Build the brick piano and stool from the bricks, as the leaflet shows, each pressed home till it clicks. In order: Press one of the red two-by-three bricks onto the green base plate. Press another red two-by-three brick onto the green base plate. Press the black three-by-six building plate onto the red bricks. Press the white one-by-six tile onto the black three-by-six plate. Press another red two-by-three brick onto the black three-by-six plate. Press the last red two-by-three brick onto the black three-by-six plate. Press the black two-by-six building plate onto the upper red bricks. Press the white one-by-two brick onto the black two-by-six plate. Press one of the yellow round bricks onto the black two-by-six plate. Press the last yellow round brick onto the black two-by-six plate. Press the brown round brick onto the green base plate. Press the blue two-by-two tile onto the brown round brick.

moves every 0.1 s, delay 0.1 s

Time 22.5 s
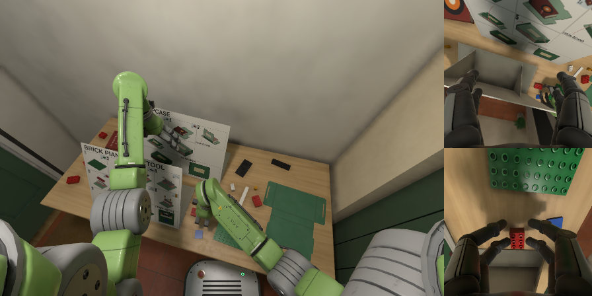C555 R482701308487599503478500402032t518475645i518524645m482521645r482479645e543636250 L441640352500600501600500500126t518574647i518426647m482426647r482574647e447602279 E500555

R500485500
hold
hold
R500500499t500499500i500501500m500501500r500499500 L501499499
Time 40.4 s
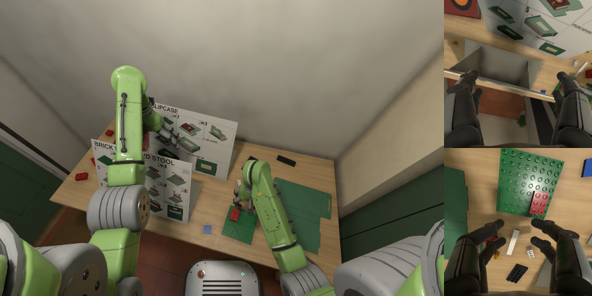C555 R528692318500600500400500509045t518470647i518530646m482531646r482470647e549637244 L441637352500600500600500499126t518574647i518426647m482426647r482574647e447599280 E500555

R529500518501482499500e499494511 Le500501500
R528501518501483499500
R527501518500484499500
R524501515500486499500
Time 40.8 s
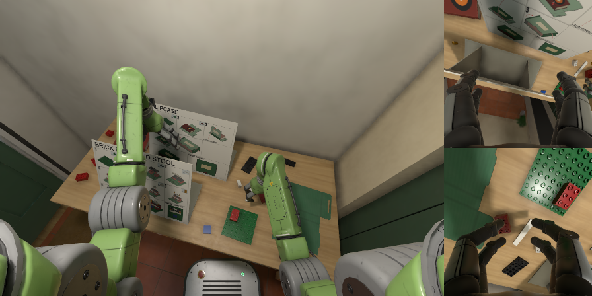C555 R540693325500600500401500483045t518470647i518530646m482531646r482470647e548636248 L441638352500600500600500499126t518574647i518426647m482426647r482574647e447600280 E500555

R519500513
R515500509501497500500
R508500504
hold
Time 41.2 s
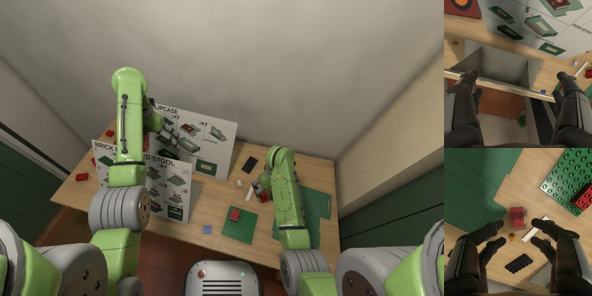C555 R547693330499600500404499473045t518470647i518530646m482531646r482470647e549635253 L441638352500600500600500499126t518574647i518426647m482426647r482574647e447600280 E500555

R500501499
hold
R500502499
R500508497
R500515496500500499500
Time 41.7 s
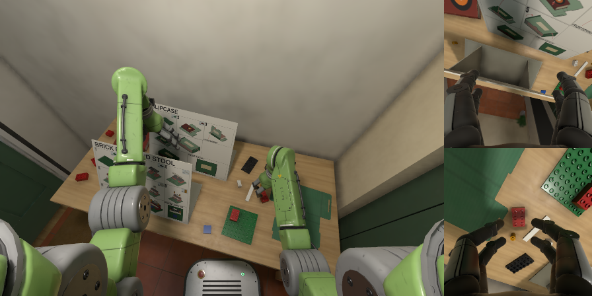C555 R547693330500600500404500473045t518470647i518530646m482531646r482470647e549635253 L441638352500600500600500499126t518574647i518426647m482426647r482574647e447600280 E500555

R500520495
R500521495
R500521496
R500521498
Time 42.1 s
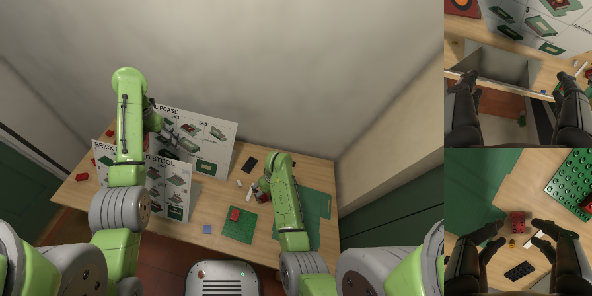C555 R547700329501600500404501473045t518470647i518530646m482531646r482470647e549637252 L441638352500600500600500499126t518574647i518426647m482426647r482574647e447600280 E500555

R500517499
R500512499500499500500
R500507499
R500505499
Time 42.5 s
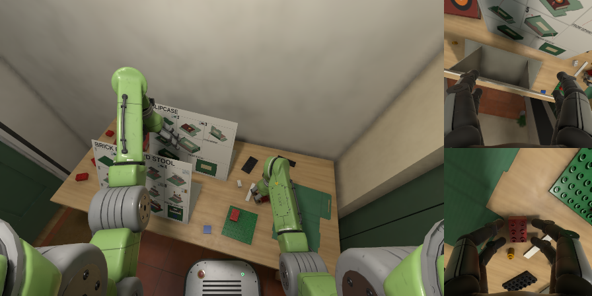C555 R547707329501600500404501473045t518470647i518530646m482531646r482470647e549638252 L441638352500600500600500499126t518574647i518426647m482426647r482574647e447600280 E500555

hold
hold
hold
R500500499t500506500i500495500m500495500r500506500
R500500499501500501500
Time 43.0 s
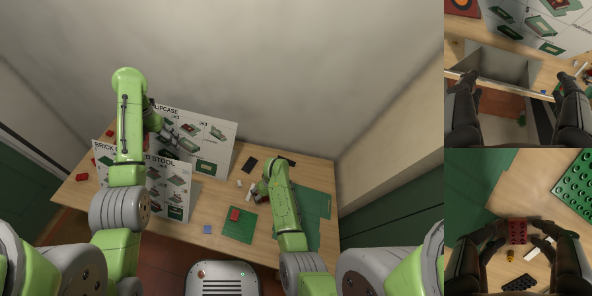C555 R547708329501600500404501473045t518470647i518530646m482531646r482470647e549638252 L441638352500600500600500499126t518574647i518426647m482426647r482574647e447600280 E500555

hold
Rt500506500i500496500m500495500r500506500
Rt500505500i500496500m500495500r500505500
Rt500506500i500496500r500506500
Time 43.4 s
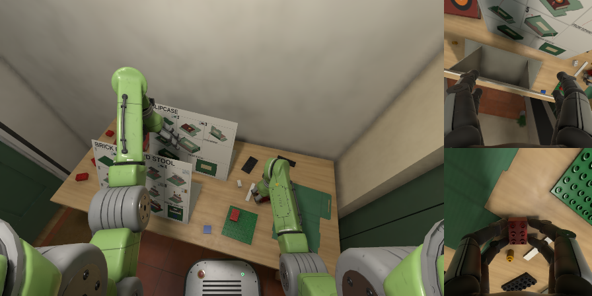C555 R547708329500600501404500473032t518477647i518525646m482525646r482477647e549638252 L441638352500600500600500499126t518574647i518426647m482426647r482574647e447600280 E500555

Rt500501500i500501500m500495500r500506500
Rt500510496i500487496m500486496r500514495
Rt500520491i500472488m500472488r500528487
R500500499t500527486i500461480m500462479r500538478
R500497499t500526488i500462481m500462480r500536480
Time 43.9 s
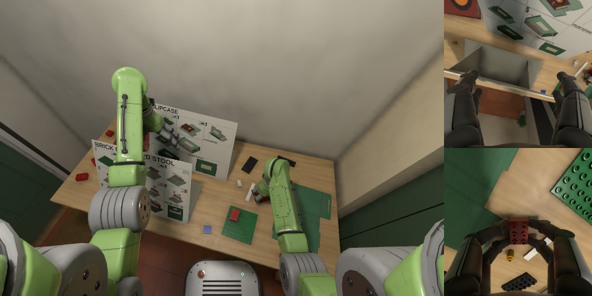C555 R547708329500600501404500473026t518481646i518523646m482523647r482480647e549638252 L441638352500600500600500499126t518574647i518426647m482426647r482574647e447600280 E500555

R500494499t500525488
R500490499m500463481
R500486500
R501480500
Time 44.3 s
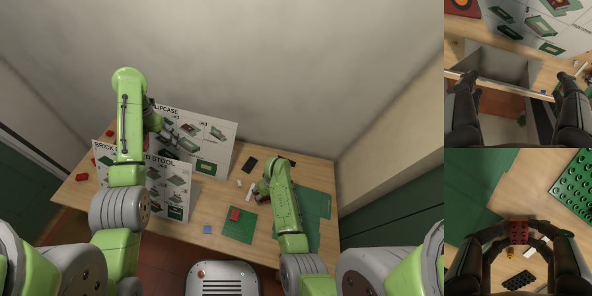C555 R547706328500600501404500473025t518482646i518523646m482522646r482481646e549638251 L441638352500600500600500499126t518574647i518426647m482426647r482574647e447600280 E500555

R500478499
R500485499
hold
hold
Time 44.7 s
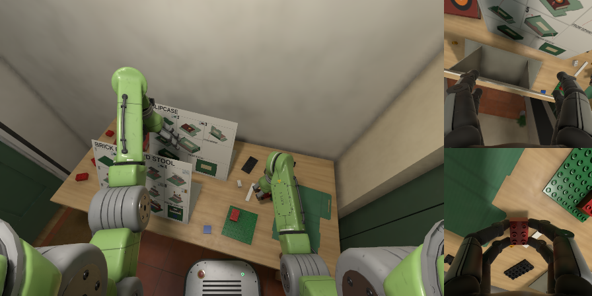C555 R547697329500600501404500473025t518482646i518523646m482522646r482481646e549637251 L441638352500600500600500499126t518574647i518426647m482426647r482574647e447600280 E500555

hold
R497495495
R494489490499502500500
R490490483500507500500
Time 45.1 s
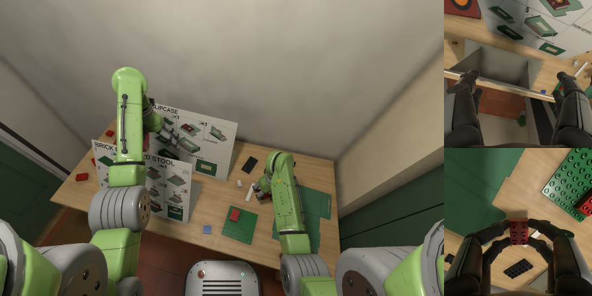C555 R547696327500600500404500473025t518482646i518523646m482522646r482481646e549636251 L441638352500600500600500499126t518574647i518426647m482426647r482574647e447600280 E500555

R486494479500512500500
R484498476500515500500
R484499476500517500500
R485501476500517500500
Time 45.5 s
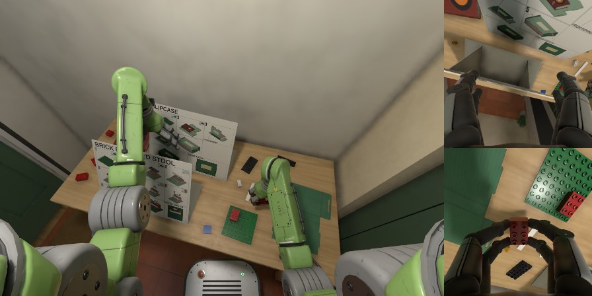C555 R541693319500600501401500490025t518482646i518523646m482522646r482481646e549636244 L441638352500600500600500499126t518574647i518426647m482426647r482574647e447600280 E500555

R485502476499517500500
R484502476499518501500
R484503476500518501500
R485505477500516501500
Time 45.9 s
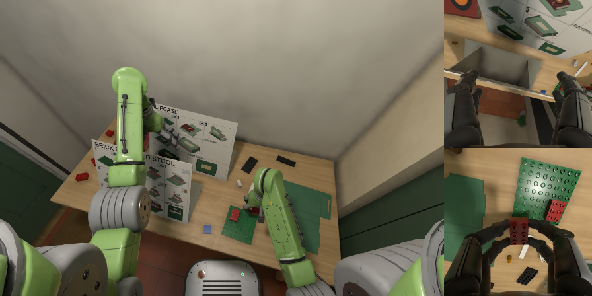C555 R534694310500600500401500516025t518482646i518523646m482522646r482481646e551637236 L441638352500600500600500499126t518574647i518426647m482426647r482574647e447600280 E500555

R487507479500514500500
R491511486500509500500
R495513492
R498509497
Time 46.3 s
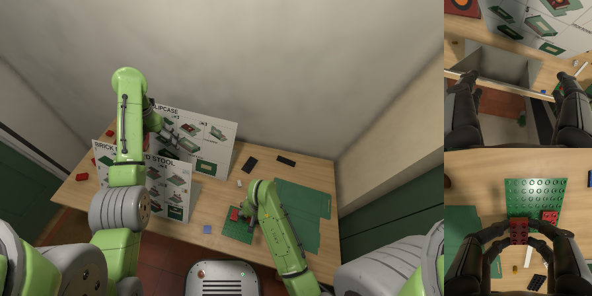C555 R530697303501600501405501532025t518482646i518523646m482522646r482481646e553637230 L441637352500600500600500499126t518574647i518426647m482426647r482574647e447600280 E500555

R500504499
hold
hold
R499506499500500501500
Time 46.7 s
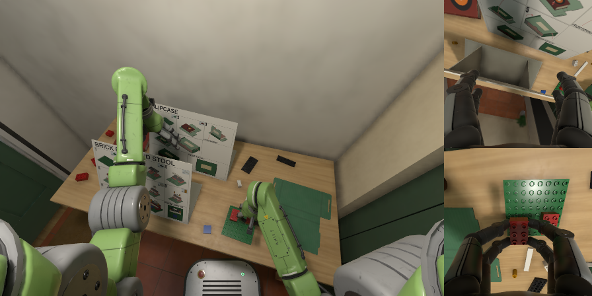C555 R530698302500600500405500532025t518482646i518523646m482522646r482481646e554637229 L441638352500600500600500499126t518574647i518426647m482426647r482574647e447600280 E500555

R498512500
R498513500
R499509500
R500508499
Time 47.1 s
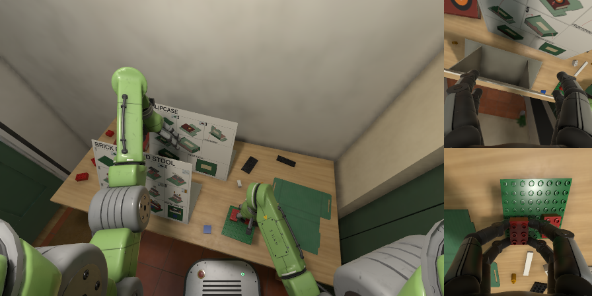C555 R529702302500600500405500532025t518482646i518523646m482522646r482481646e554638229 L441638352500600500600500499126t518574647i518426647m482426647r482574647e447600280 E500555

R501508499
R501507499
R500505500
hold
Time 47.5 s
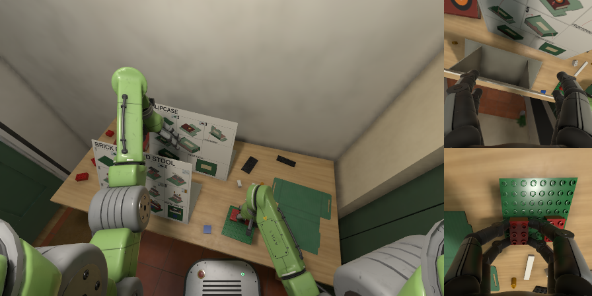C555 R529705302500600500405500532025t518482646i518523646m482522646r482481646e554638229 L441638352500600500600500499126t518574647i518426647m482426647r482574647e447600280 E500555

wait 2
R500502499
R500503499500499500500
R500504499
R500504500
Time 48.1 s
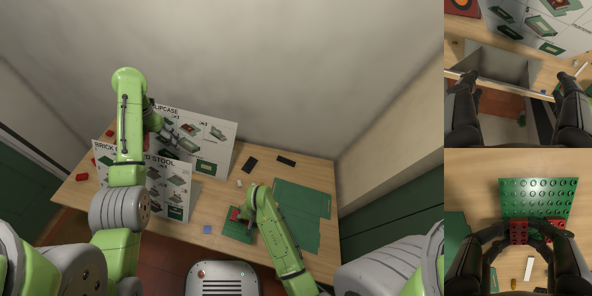C555 R529706302500600500405500531025t518482646i518523646m482522646r482481646e554639229 L441638352500600500600500499126t518574647i518426647m482426647r482574647e447600280 E500555

R500504499
R500505499
R500507499
R500509499
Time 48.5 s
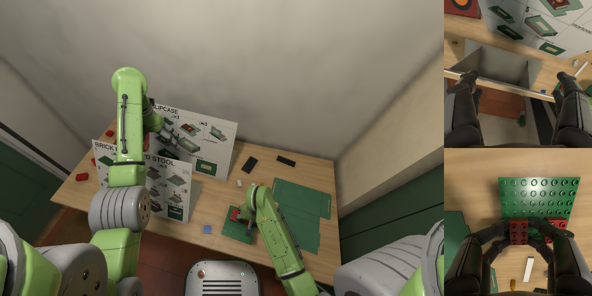C555 R529706303500600501405499531025t518482646i518522646m482522646r482481646e554639230 L441638353500600500600500499126t518574647i518426647m482426647r482574647e447600280 E500555

R501510499
R501511499499500499500
R501511499
R501512499
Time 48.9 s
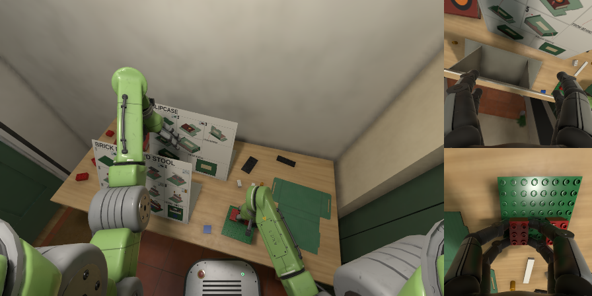C555 R529707303500600501405500531025t518482646i518522645m482522646r482481646e554639230 L441638353500600500600500499126t518574647i518426647m482426647r482574647e447600281 E500555

Ri500464483m500464482
R501511499
R501508499
R501504499
R501502499
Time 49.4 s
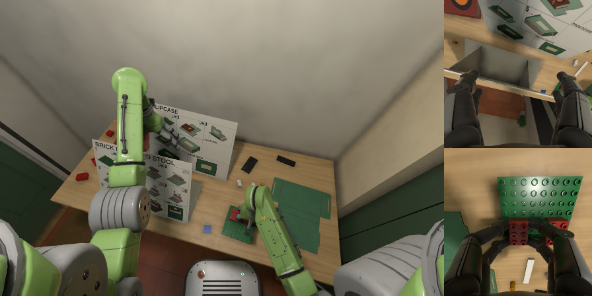C555 R529707303500600500405500531025t518481646i518522645m482521645r482481646e553639231 L441638353500600500600500499126t518574647i518426647m482426647r482574647e447600281 E500555

R501501499
R501500499
hold
hold
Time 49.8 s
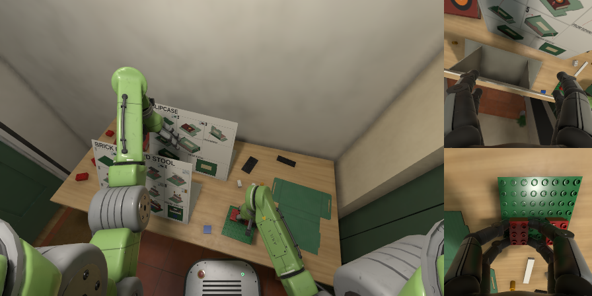C555 R529707302500600500405500531025t518481646i518522645m482522645r482481646e554639230 L441637352500600500600500499126t518574647i518426647m482426647r482574647e447600280 E500555

hold
Rt500513495i500480493m500480493r500520492
Rt500499500i500499500m500499500r500501500
Ri500501500m500501500r500499500
Rt500499500i500501500m500501500r500499500
Rt500499500i500502500m500501500r500499500
Rt500498500i500502500m500502500r500498500
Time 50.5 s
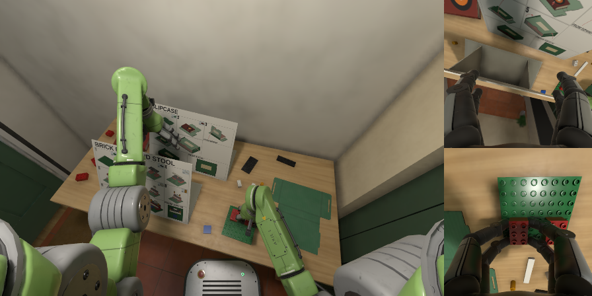C555 R529707302500600500405501531030t518479646i518525646m482524646r482478646e553639230 L441637352500600500600500499126t518574647i518426647m482426647r482574647e447600280 E500555

Rt500493500i500506500m500506500r500494500
Ri500505500r500494500
Ri500502500m500503500
hold
hold
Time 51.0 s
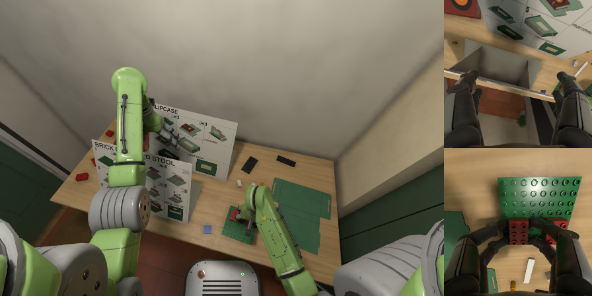C555 R529707302501600500405501531042t518472646i518530646m482529646r482472647e553639230 L441638352500600500600500499126t518574647i518426647m482426647r482574647e447600280 E500555

R500500499
hold
R500499499
R500497500
R500493500
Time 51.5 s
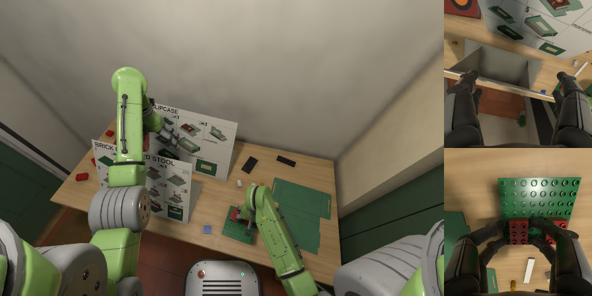C555 R529706302501600500405501531041t518472646i518529646m482529646r482472647e554639230 L441638352500600500600500499126t518574647i518426647m482426647r482574647e447600280 E500555

R500488499
R500482499
R500480500
R500482500
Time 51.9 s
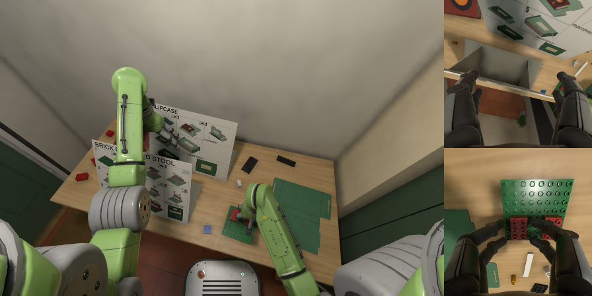C555 R529701302500600500405500531041t518472646i518529646m482529646r482472647e554638229 L441638352500600500600500499126t518574647i518426647m482426647r482574647e447600280 E500555

R500488499
R500495499
hold
hold
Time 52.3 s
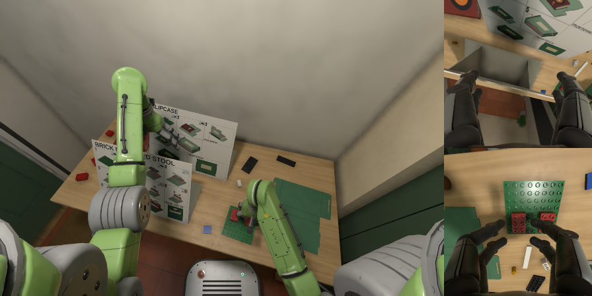C555 R529695302500600500405500531041t518472646i518529646m482529646r482472647e554637230 L441638352500600500600500499126t518574647i518426647m482426647r482574647e447600280 E500555

hold
Rt500498501i500502501m500502501r500498501
Rt500487504i500513504m500513504r500487504
Rt500474504i500529504m500529504r500471503
Rt500463501i500539500m500539500r500461500
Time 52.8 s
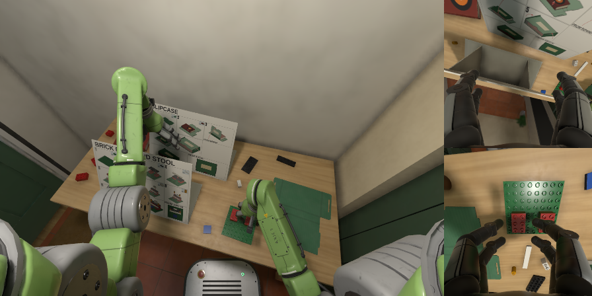C555 R529695302500600500405501531055t518464649i518536649m482536649r482465649e554637230 L441638352500600500600500499126t518574647i518426647m482426647r482574647e447600280 E500555

Rt500469497i500533496m500533496r500466496
Ri500520496m500520496
Rt500489497
Rr500497499
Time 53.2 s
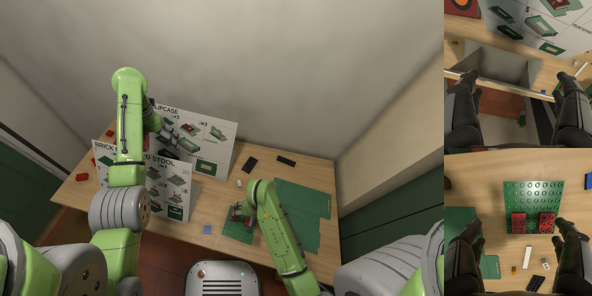C555 R529695302500600500405501531126t518429647i518572647m482573647r482428647e554637230 L441638352500600500600500499126t518574647i518426647m482426647r482574647e447600280 E500555

hold
Rt500501500
R501499504t500508500i500494500m500494500r500506500
R502496512t500513500i500489500m500488500r500512500
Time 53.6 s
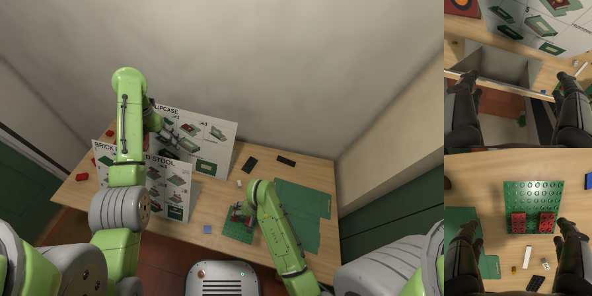C555 R529695302501600500405501531126t518425647i518574647m482574647r482426646e554637230 L441638352500600500600500499126t518574647i518426647m482426647r482574647e447600280 E500555

R503495518500496500500t500512500i500488500r500512500
R503497518500488500500t500509500i500489500m500490500r500511500
R503499515500482500500t500506500i500489500m500489500r500512500
R503500514501480500500t500505500i500489500m500489500r500512500
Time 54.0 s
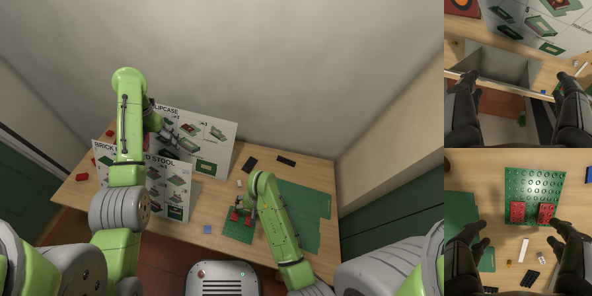C555 R530694309500600500402500520104t518440647i518560647m482561647r482440647e551637235 L441638352500600500600500499126t518574647i518426647m482426647r482574647e447600280 E500555

R503500513501480500500t500505500i500489500m500489500r500512500
R503500514500480500500t500506500i500489499m500489500r500512497
R502500514500481500500t500507499i500489494m500489495r500512492
R502501514500481500500t500508500i500489491m500489492r500507495
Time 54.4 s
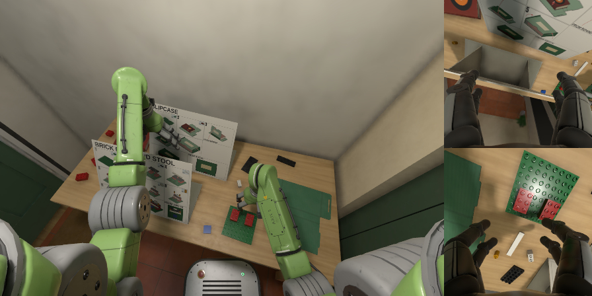C555 R531693315500600500400500492084t518447647i518546646m482547647r482456645e550637240 L441637352500600500600500499126t518574647i518426647m482426647r482574647e447600280 E500555

R503501513500480500500t500509499i500494494m500495495r500505494
R503500513500480500500t500509495i500497495m500496494r500502496
R503500514501481500500t500509492
R503500514501481500500t500505498i500495497m500494496r500505498
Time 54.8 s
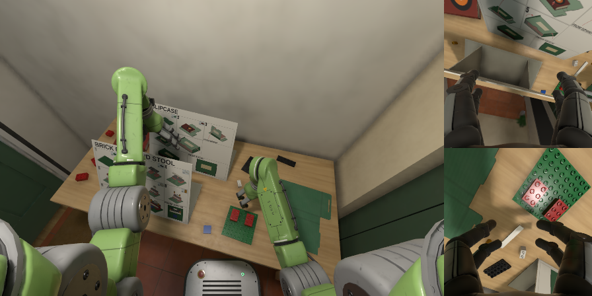C555 R532693321500600499407500464063t518458644i518537638m482538639r482463638e548636246 L441638352500600500600500499126t518574647i518426647m482426647r482574647e447600280 E500555

R503501513500480500500t500508503i500486496m500486495r500513496
R502501513500480500500t500501499i500501500m500501500r500499500
R502500514501481500500t500503497i500498500m500499500r500502500
R503500514501481500500t500498494i500508502m500508502r500492502
